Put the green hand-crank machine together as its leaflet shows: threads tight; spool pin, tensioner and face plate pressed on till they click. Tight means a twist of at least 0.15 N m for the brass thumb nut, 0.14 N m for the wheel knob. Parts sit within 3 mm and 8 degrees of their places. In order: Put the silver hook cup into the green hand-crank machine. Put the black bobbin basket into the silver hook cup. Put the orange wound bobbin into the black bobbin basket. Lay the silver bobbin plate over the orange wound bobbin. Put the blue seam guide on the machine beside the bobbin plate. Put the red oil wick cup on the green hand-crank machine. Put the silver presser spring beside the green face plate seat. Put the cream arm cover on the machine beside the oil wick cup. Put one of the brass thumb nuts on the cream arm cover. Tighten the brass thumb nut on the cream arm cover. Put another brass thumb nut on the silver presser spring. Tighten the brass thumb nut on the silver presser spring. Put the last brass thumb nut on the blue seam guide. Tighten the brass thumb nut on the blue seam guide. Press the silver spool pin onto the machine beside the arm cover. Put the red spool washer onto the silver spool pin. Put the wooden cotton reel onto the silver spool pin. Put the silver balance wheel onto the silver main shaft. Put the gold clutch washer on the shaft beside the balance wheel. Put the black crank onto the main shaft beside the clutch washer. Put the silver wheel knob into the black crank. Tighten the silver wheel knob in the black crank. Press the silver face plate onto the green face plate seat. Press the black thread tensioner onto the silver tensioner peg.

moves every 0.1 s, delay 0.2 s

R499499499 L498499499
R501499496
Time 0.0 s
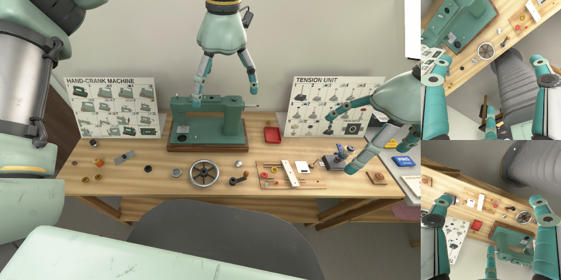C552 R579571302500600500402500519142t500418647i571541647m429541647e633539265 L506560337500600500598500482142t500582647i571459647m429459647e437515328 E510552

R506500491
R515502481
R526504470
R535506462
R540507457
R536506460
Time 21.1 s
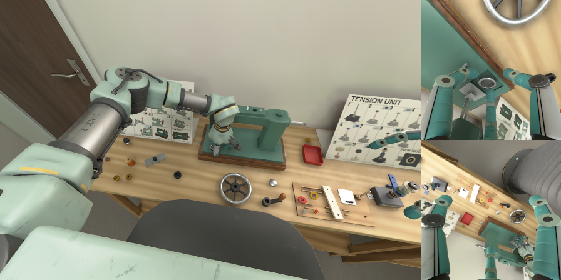C552 R597574283500600500402500519142t500418647i571541647m429541647e642542237 L509649355495600507467505406046t500533647i529483647m476486646e449561335 E510552

Lt500499500i499501500
hold
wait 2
L498492496500499499500t500495500i496502500m503502500
L497483493500498499500
L496465486501496499500t500495500i496503500m503502500
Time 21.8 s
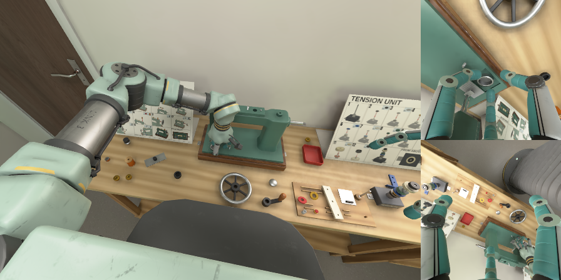C552 R597574283500600500402500519142t500418647i571541647m429541647e642542237 L509646353495600507467505406040t500528647i525486647m476486646e448559336 E510552

L495450481502494499500t500495500i496503500m503502500
L494437476502491499500t500495500i496503500m503502500
L493431474503489498500t500495500i495502500m503502500
L493428474503487497500t500495500i495502500m504502500
L494429475503485497500t500495500i495502500m504502500
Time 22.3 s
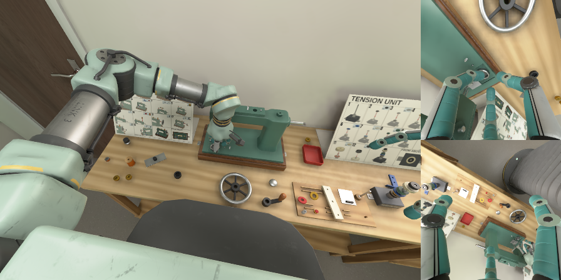C552 R597574283500600500402500519142t500418647i571541647m429541647e642542237 L508633348496600508472507404026t500520647i519490647m481489646e444550336 E510552

L495436480504481496500t500495500i495503500m504502500e487465494
L496446486504479496500t500495500i495503500m504502500
L497467496505476495500t500495500i495503500m504502500
L498488505505475494500t500495500i495503500m504503500
L499514514505475494500t500495500i495503500m504503500
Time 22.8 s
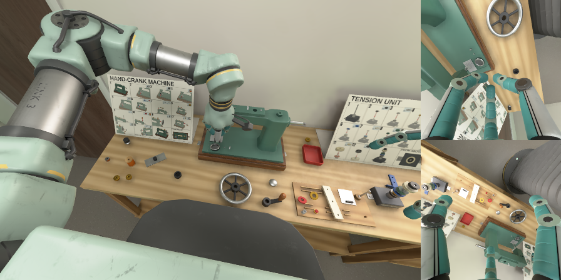C552 R597574283500600500402500519142t500418647i571541647m429541647e642543237 L506608340499599513494513401012t500512647i512493647m486491646e438534334 E510552

L500533521505475493500t500495500i495503500m504503500
L500550526505476493500i496503499m504502500
L501560528505477493500m504502500
L501567529505479493500m505503500
L501569528505480493500t500496498i495503497m503502498
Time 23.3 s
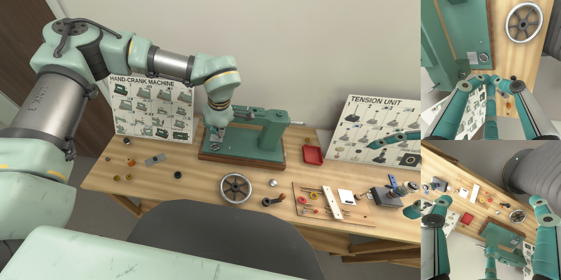C552 R597574283500600500402500519142t500418647i571541647m429541647e642543237 L506612346501598519528518406001t500506648i507495648m491495647e436540335 E510552

L500569525504481493500t500495497i493505496m504503497e504560498
L500565522504483494500e506557496
L500556516503487495500t500494497i493505496m505503497
L500544510503491496500i493505496
L499528505
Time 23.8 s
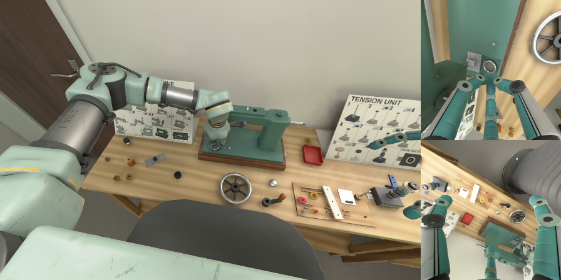C552 R597574283500600500402500519142t500418647i571541647m429541647e642543237 L507639357504597525554519418000t500506647i506496648m492496647e438561335 E510552

L499516501t500495497
Li493504496
hold
L499499499500500500500i494504496
Lt500496497
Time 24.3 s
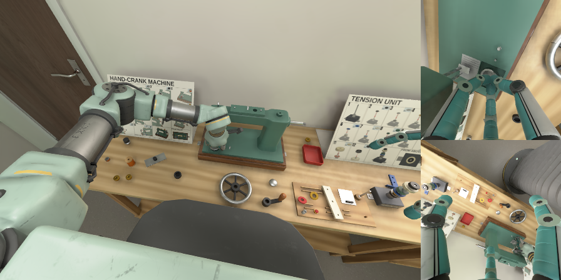C552 R597574283500600500402500519142t500418647i571541647m429541647e642542237 L508651360505596527561519423000t500506647i506495648m493496647e439571334 E510552

hold
Lt500496498
hold
Li494503497
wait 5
L499500499t500496498
L499502499
L499504499i495503497
L499505499
L499506500
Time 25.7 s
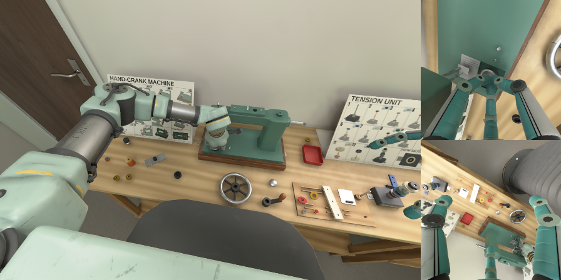C552 R597574283500600500402500519142t500418647i571541647m429541647e642543237 L508651360505596527561519423000t500507647i506496647m493496647e439571334 E510552

L499507499
L499507499t500497498i495502497
L499507499
L499506499
L499506499
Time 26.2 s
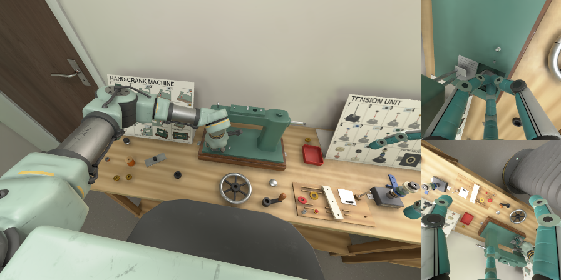C552 R597574283500600500402500519142t500418647i571541647m429541647e642543237 L508654360505596527561519423000t500507647i506495647m493496647e439573333 E510552

L499506499
L498506499
L498506498t500491495i487507492m512507493
L499506498t500481487i474515478m525515480
L499504498t500480485i472516475m527516477
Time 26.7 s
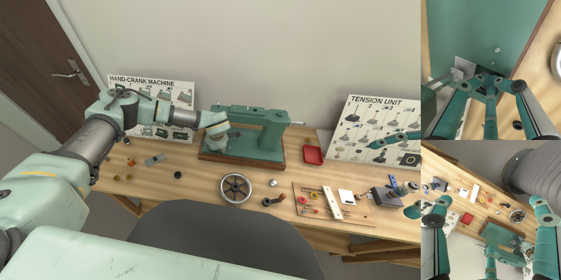C552 R597574283500600500402500519142t500418647i571541647m429541647e642543237 L508656360505596528561519423000t500506646i506495647m493495647e440574333 E510552

Lt500479484i471517473m528517474
Lt500486490i478513482m522513483
Lt500493495i486509490m514508491
Lt500499498i494504496m506503496
L499501498t500502501i498501499m502501499
L499499497t500502501m502501499
L499496497t500496497i490506493m510505494
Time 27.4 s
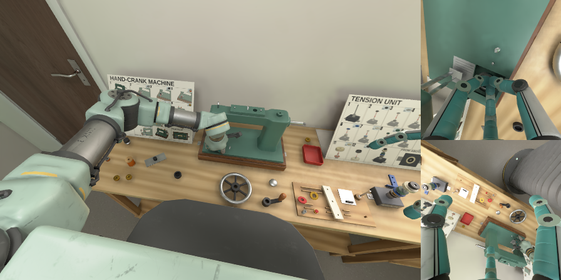C552 R597574283500600500402500519142t500418647i571541647m429541647e642543237 L508657360505596528561519423000t500504643i505494646m493495646e440575333 E510552

L499490496t500485489i476514480m524513481
L499484495t500476480i467519465m533519467
L499480496t500482486i473515475m526515476
L498480496t500510503i505498502m498499502
L498484497t500511504i505498503
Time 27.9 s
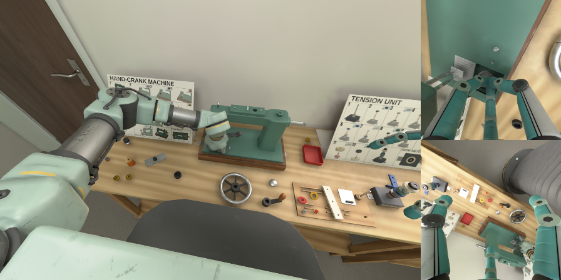C552 R597574283500600500402500519142t500418647i571541647m429541647e642543237 L508655359505596527561519423000t500503642i504494645m494496645e439574333 E510552

L498488498t500510503i505497503m498498502
Lm500499501
Li500501500m501501500
Li498502499m502502500
Lt500499498i494505495m506504495
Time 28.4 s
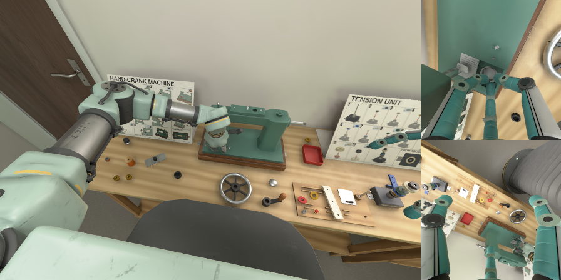C552 R597574283500600500402500519142t500418647i571541647m429541647e642542237 L507650359505596527561519423008t500515645i509492648m492494647e438570334 E510552

Lt500487492i480513484m520512484
Lt500477485i470518471m530517471
Lt500478485i470516470m530515470
Lt500485491i477511480m524511480
Lt500492495i484507487m517507487
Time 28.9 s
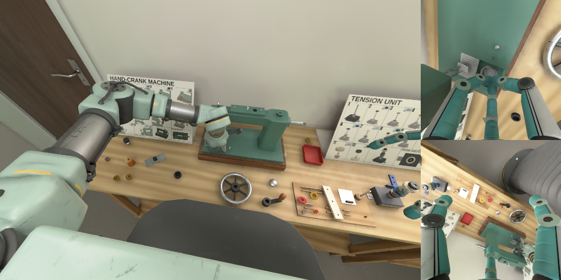C552 R597574283500600500402500519142t500418647i571541647m429541647e642543237 L507650359505596527561519423000t500509641i505499643m495500643e438570334 E510552

Lt500498499i492503494m509503494
Lt500505501i499499499m501499499
Lt500507503i503497502m497497502
hold
L499498498500501500500t500504502i503497502m497497502
L499498498499503501500t500506501i508495502m492494502
L500498498499507503500t500511501i516491502m484490502
L500497497498513505500t500511501i516491501m483490501
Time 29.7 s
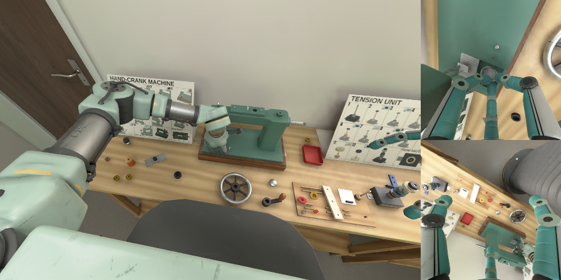C552 R597574283500600500402500519142t500418647i571541647m429541647e642543237 L507650359505596527561519423007t500517645i509495645m492497645e438570334 E510552

L500497496497518506500m489493501
L500495496496522507500m495496500
L501495495495524508500
L501496495495525508500t500499500i500499500
L501496495495525507500i499500500
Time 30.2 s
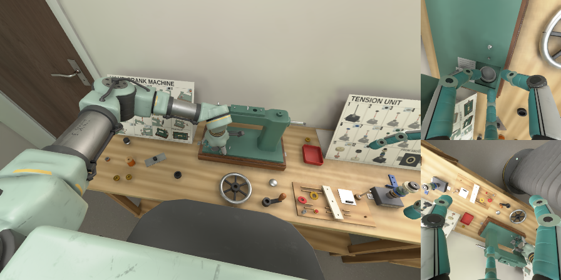C552 R597574283500600500402500519142t500418647i571541647m429541647e642543237 L508649358503597524546520413042t500529646i525486646m475486647e440567335 E510552

L500496495495525507500m501500500
L500495494494525507500
L501495494494525506500i499501500
L501495495494525506500
L500496495494525505500
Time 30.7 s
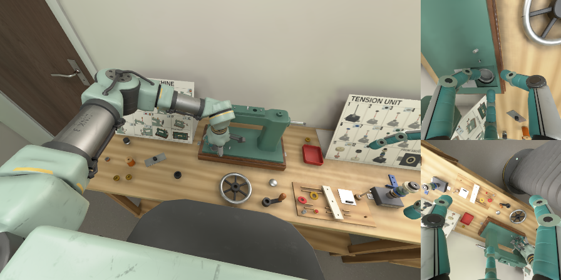C552 R597574283500600500402500519142t500418647i571541647m429541647e642543237 L508648356500599517512517402042t500529646i525485646m475486647e444562335 E510552

L500496495494524505500
L500496495494522504500
L500497495495518504500
L500497497497513503500
hold
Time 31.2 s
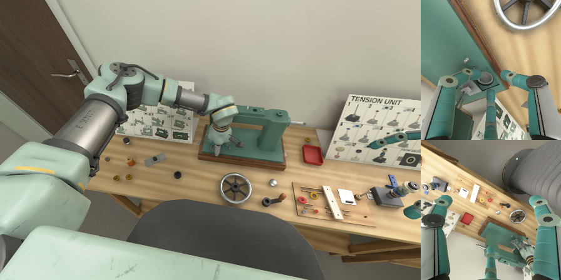C552 R597574283500600500402500519142t500418647i571541647m429541647e642542237 L509647354497600509479508403041t500528646i525486646m475486647e447559336 E510552

L499498498499504500500
hold
hold
hold
hold
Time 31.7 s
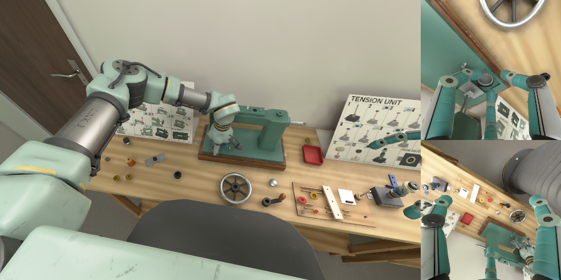C552 R597574283500600500402500519142t500418647i571541647m429541647e642542237 L509646353495600507467505406041t500528646i525486646m475486647e449558336 E510552

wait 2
L494500497e497505500
L488502494e491505500
L478505490e480507499
L471507487e476506499
L471508486
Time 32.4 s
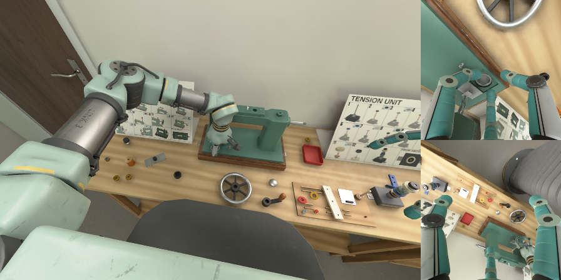C552 R597574283500600500402500519142t500418647i571541647m429541647e642542237 L507647352496600507467505406041t500528646i525486646m475486647e447558336 E510552

L476507488
L484505491
hold
hold
hold
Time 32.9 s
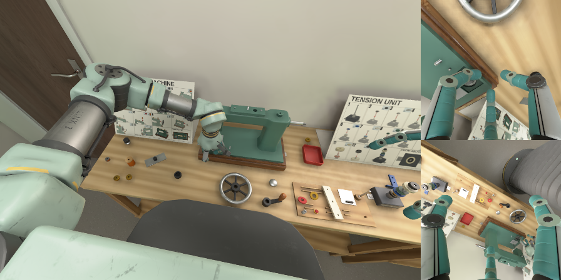C552 R597574283500600500402500519142t500418647i571541647m429541647e642543237 L498650349496600507467505406041t500528646i525486646m475486647e439560335 E510552

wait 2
Lt500502502i502499501m498499501
Lt500515505i513492504m487492504
Lt500533505i530483504m471483504
Lt500542500i539477500m461477500
Lt500535496i533481496m467481496
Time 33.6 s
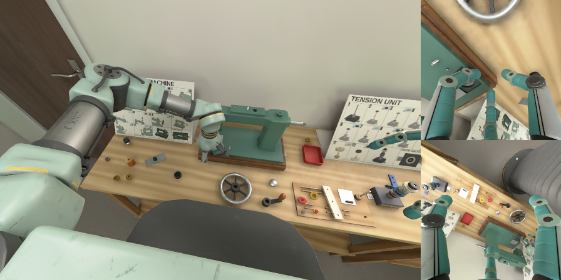C552 R597574283500600500402500519142t500418647i571541647m429541647e642543237 L498650348496600507467505406050t500533649i528484648m471484648e438560335 E510552

Lt500522495
Lt500511497
hold
Lt500501499
L495498498t500486500i493504500m507504500
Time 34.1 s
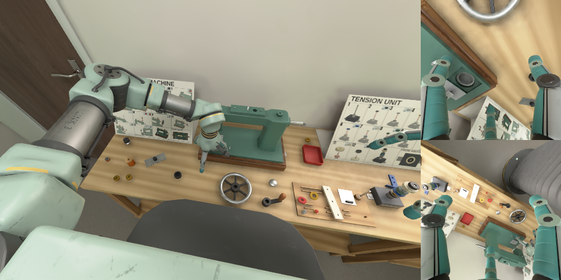C552 R597574283500600500402500519142t500418647i571541647m429541647e642543237 L498650348496600507467505406142t500582647i570460647m430459647e438560335 E510552

L488497496501499500500t500487500i490506500m510506500
L475497491501497499500t500489499i491505499m509505499
L459497485501495498500t500493499i492505499m508505499
L444499478501493497500t500494500i491505500m509505500
L435504474501492496500t500495500i490506500m510506500
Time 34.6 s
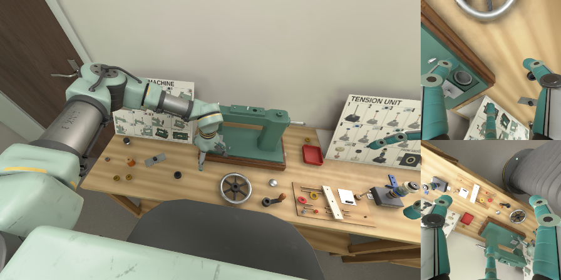C552 R597574283500600500402500519142t500418647i571541647m429541647e642543237 L495650347496600507468505405124t500570647i561465647m439465647e435559335 E510552

L435511471501491496500t500495500i490506500m510506500
L440519471501492496500t500494500i490506500m510506500
L452524475500493496500t500493500i490506500m510506500
L466525481500495497500t500492500i490506497m510506497
L480521488t500491500i490506493m510506493
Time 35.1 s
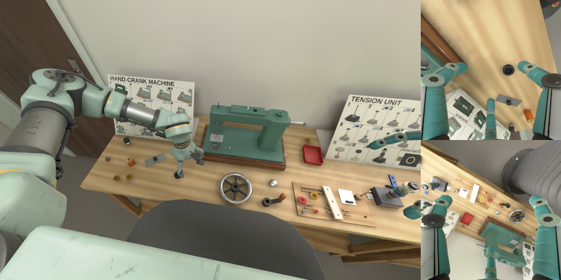C552 R597574283500600500402500519142t500418647i571541647m429541647e643543237 L473653339500600508478508403096t500560646i547473647m453473647e412560329 E510552

L490514493t500491500i489506489m510506490
L496508496t500491499i490506489m511506489
Lt500488493i496502494m504502494
L499501499t500488490i497502497m503502496
Lt500488489
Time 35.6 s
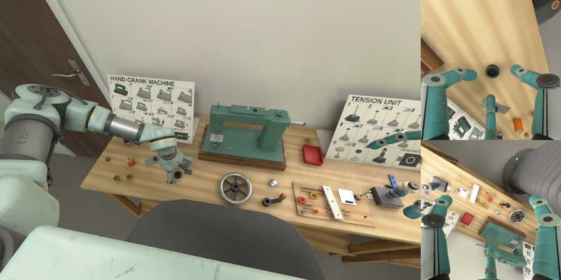C552 R597574283500600500402500519142t500418647i571541647m429541647e642543237 L464661334502600508483509402060t500546646i529483636m470483636e403566324 E510552

Lt500489496i493504496m507504496
Lt500502501i499500499m501501499
Lt500502499m500500501
Lt500500496
Lt500495497i493504497m507504497
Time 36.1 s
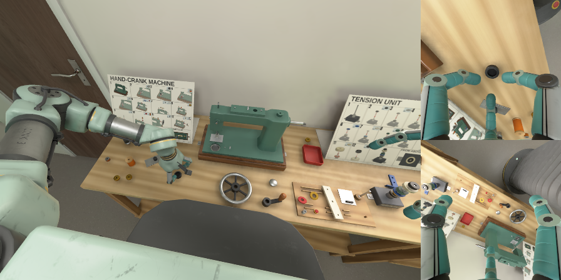C552 R597574283500600500402500519142t500418647i571541647m429541647e642543237 L464661334502600508483509402040t500530636i524486631m476486631e403566324 E510552

Lt500488496i485509492m516509491
Lt500500499i499501500m500500499
Lt500503500i507496504m492495504
Lm490494505
hold
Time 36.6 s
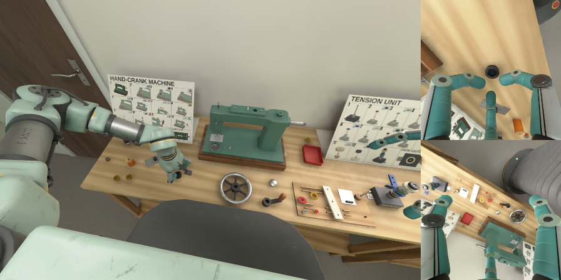C552 R597574283500600500402500519142t500418647i571541647m429541647e642543237 L464661334502600508483509402025t500525632i516491628m484491627e403566324 E510552

L499500499
L499503499
L499508500
L499515500
L499521500
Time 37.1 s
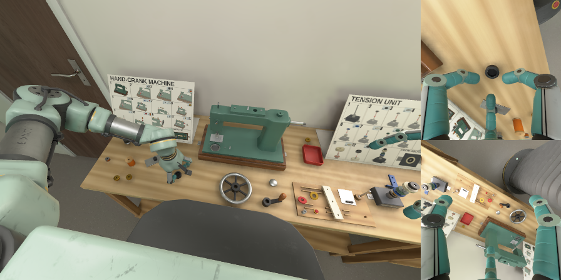C552 R597574283500600500402500519142t500418647i571541647m429541647e642543237 L464661334502600508483509402043t500530632i525485633m475485632e403566324 E510552

L499523500
L499522499
L499517499
L499512499
hold
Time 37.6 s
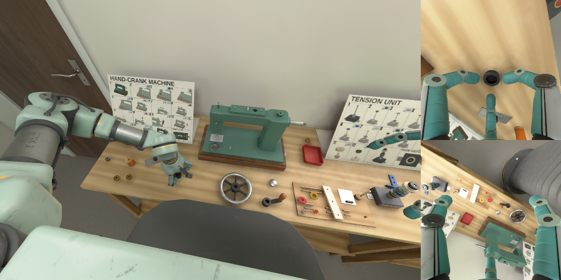C552 R597574283500600500402500519142t500418647i571541647m429541647e642543237 L464669335502600508483508402043t500530632i525485633m474485632e405571324 E510552

hold
hold
Lt500497500i498501500m501501500
Lt500494500i496503500m504502500
Li496503500
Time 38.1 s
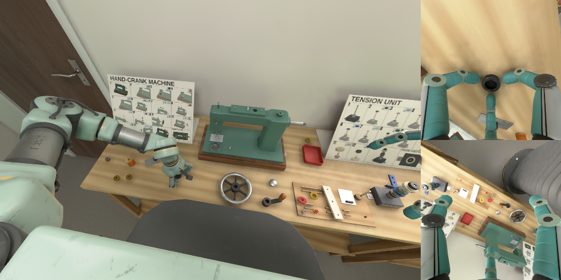C552 R597574283500600500402500519142t500418647i571541647m429541647e642543237 L464672335502600508483509402043t500530632i525485633m474485632e405573324 E510552

Lt500496500i495503500m504502500
Lt500497500i495502500m504502500
Li495502500m504502500
L499499499t500497500i495502500m504502500
Lt500502500i499500500m500501500
